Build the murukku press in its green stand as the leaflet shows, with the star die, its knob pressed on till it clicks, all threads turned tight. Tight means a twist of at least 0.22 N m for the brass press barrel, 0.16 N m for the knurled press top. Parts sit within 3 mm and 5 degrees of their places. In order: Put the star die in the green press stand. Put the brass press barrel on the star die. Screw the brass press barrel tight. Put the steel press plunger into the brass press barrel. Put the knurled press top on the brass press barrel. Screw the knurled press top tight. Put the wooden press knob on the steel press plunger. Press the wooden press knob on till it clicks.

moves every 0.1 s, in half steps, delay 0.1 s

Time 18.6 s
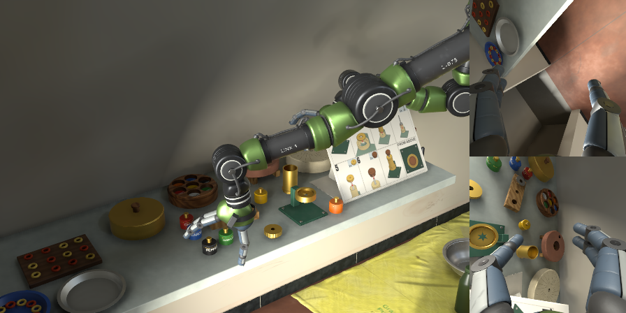C527 R544695675415551514458419540079t500452645i512548647m488548646e670668667 L476706535454588512585548479126t500575645i512426647m488426647e568618546

R495472542561416512500
R494474542562416508500
R493478544562416506500
R493482544562416502500
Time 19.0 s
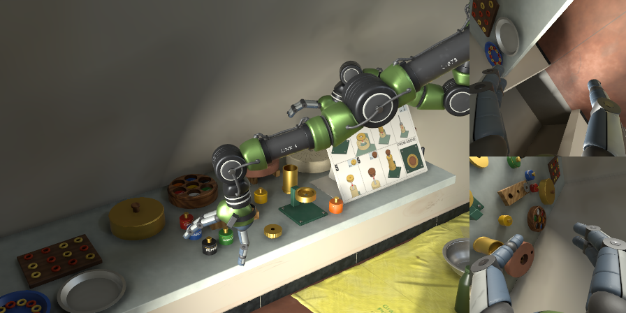C527 R543690681412545486457411484079t500452645i512548647m488548646e667667669 L476706535454588512585548479126t500575645i512426647m488426647e568618546

R493488544562416498500
R491492544564416494500
R491496544565416490500
R492502542565418488500
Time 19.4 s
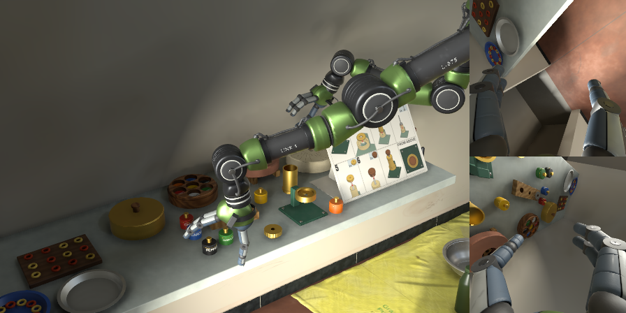C527 R541688688427557462478428435079t500452645i512548647m488548646e657665673 L476706535454588512585548479126t500575645i512426647m488426647e568618546

R492514540565418486500
R492530538565420482500
R492554532565420478500
R492576528564422476500
